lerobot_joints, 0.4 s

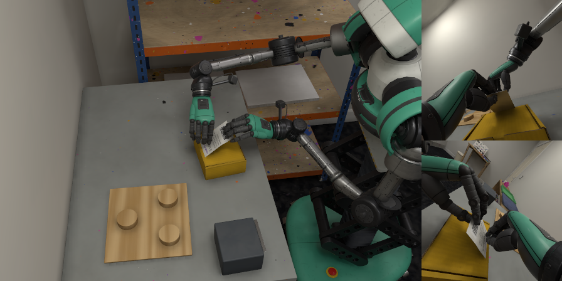R joints 71 20 -54 65 101 -72 -66, 580 10 96, 3 27 -96, -8 96 27, 0, tips 15 41 124, 21 51 126, 4 50 125, -12 51 122, -27 53 109. L joints 15 9 -52 109 96 63 -86, 514 -4 123, 91 -1 -41, -40 -29 -87, 0, tips 16 -42 123, 22 -51 125, 4 -55 125, -12 -56 121, -27 -50 109. Torso joints 221. Base. Camera 583 973 1068, -1 -70 -71, -100 1 0
{"right_j1.pos": 70.9, "right_j2.pos": 20.3, "right_j3.pos": -54.2, "right_j4.pos": 64.7, "right_j5.pos": 100.9, "right_j6.pos": -72.0, "right_j7.pos": -66.0, "right_grip.pos": 0, "right_thumb_x.pos": 14.9, "right_thumb_y.pos": 40.8, "right_thumb_z.pos": 123.9, "right_index_x.pos": 21.1, "right_index_y.pos": 51.0, "right_index_z.pos": 125.7, "right_middle_x.pos": 4.3, "right_middle_y.pos": 49.6, "right_middle_z.pos": 125.2, "right_ring_x.pos": -12.3, "right_ring_y.pos": 50.7, "right_ring_z.pos": 121.5, "right_little_x.pos": -27.1, "right_little_y.pos": 53.0, "right_little_z.pos": 109.1, "left_j1.pos": 14.7, "left_j2.pos": 8.7, "left_j3.pos": -51.9, "left_j4.pos": 109.1, "left_j5.pos": 95.8, "left_j6.pos": 62.5, "left_j7.pos": -86.5, "left_grip.pos": 0, "left_thumb_x.pos": 15.5, "left_thumb_y.pos": -41.7, "left_thumb_z.pos": 123.2, "left_index_x.pos": 22.0, "left_index_y.pos": -51.3, "left_index_z.pos": 125.4, "left_middle_x.pos": 4.3, "left_middle_y.pos": -54.9, "left_middle_z.pos": 125.0, "left_ring_x.pos": -12.1, "left_ring_y.pos": -56.2, "left_ring_z.pos": 120.7, "left_little_x.pos": -27.0, "left_little_y.pos": -49.5, "left_little_z.pos": 108.7, "t1.pos": 220.9, "forward.pos": 0.0, "left.pos": 0.0, "turn_left.pos": 0.0}

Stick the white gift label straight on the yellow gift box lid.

{"right_j1.pos": 70.3, "right_j2.pos": 19.7, "right_j3.pos": -56.4, "right_j4.pos": 63.9, "right_j5.pos": 101.6, "right_j6.pos": -69.5, "right_j7.pos": -67.4, "right_grip.pos": 1, "right_thumb_x.pos": 15.9, "right_thumb_y.pos": 43.9, "right_thumb_z.pos": 123.5, "right_index_x.pos": 21.1, "right_index_y.pos": 48.4, "right_index_z.pos": 124.8, "right_middle_x.pos": 4.3, "right_middle_y.pos": 48.5, "right_middle_z.pos": 124.5, "right_ring_x.pos": -12.3, "right_ring_y.pos": 50.6, "right_ring_z.pos": 121.6, "right_little_x.pos": -27.2, "right_little_y.pos": 53.0, "right_little_z.pos": 109.1, "left_j1.pos": 12.6, "left_j2.pos": 9.5, "left_j3.pos": -54.3, "left_j4.pos": 105.1, "left_j5.pos": 90.6, "left_j6.pos": 64.9, "left_j7.pos": -79.7, "left_grip.pos": 1, "left_thumb_x.pos": 17.9, "left_thumb_y.pos": -52.9, "left_thumb_z.pos": 118.7, "left_index_x.pos": 20.1, "left_index_y.pos": -42.9, "left_index_z.pos": 121.8, "left_middle_x.pos": 3.8, "left_middle_y.pos": -52.2, "left_middle_z.pos": 123.3, "left_ring_x.pos": -12.8, "left_ring_y.pos": -55.7, "left_ring_z.pos": 121.2, "left_little_x.pos": -27.0, "left_little_y.pos": -49.4, "left_little_z.pos": 108.7, "t1.pos": 221.2, "forward.pos": -0.2, "left.pos": -0.1, "turn_left.pos": 0.0}
